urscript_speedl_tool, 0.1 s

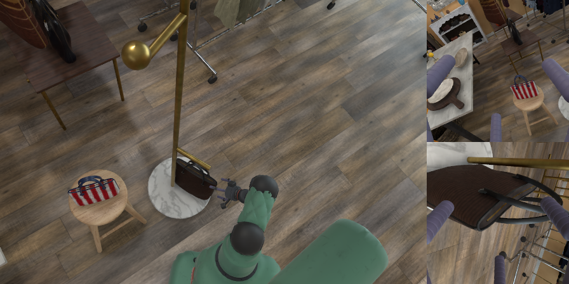R 253 1904 570, -69 61 40, -70 -69 -16, 102. L -78 1013 6, -45 14 88, 88 -5 46, 102. Camera 2285, 11 91 40, 99 -12 0

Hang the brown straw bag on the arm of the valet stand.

speedl(in_tool([-0.013, -0.063, -0.016, 0.00, 0.00, 0.00]), a=5) # right
rq_move(0) # right
speedl(in_tool([0.000, 0.000, 0.000, 0.00, 0.00, 0.00]), a=5) # left
rq_move(0) # left
